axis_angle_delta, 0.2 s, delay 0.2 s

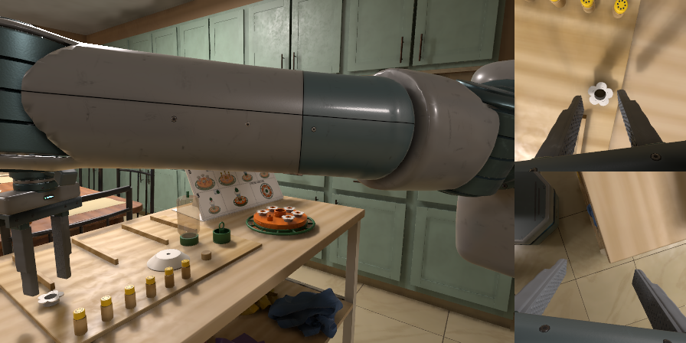R 586 -335 1008, 3 23 -97, 99 -11 0, 97. L 542 651 874, 0 0 -100, -61 79 0, 50. Base. Camera -90 626 1154, 82 -55 -17, -56 -83 0

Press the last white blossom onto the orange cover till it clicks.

right position: 0.0 0.0 0.0
left position: 0.0 -0.2 -0.6
base: 0.0 0.0 0.0
